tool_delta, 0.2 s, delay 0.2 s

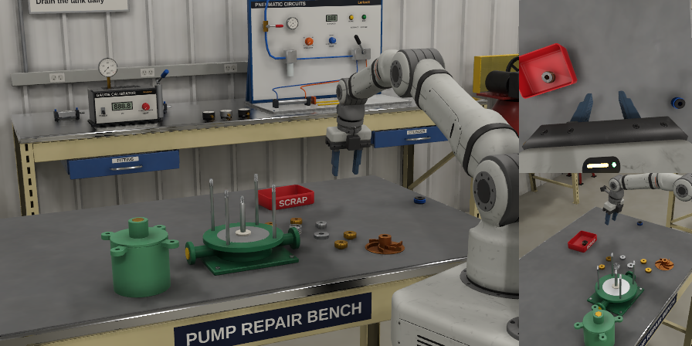R 222 447 1922, -6 97 22, 97 0 25, 48. Camera 544, -1 23 97, 100 2 0

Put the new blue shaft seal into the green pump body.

R465613493497487513500
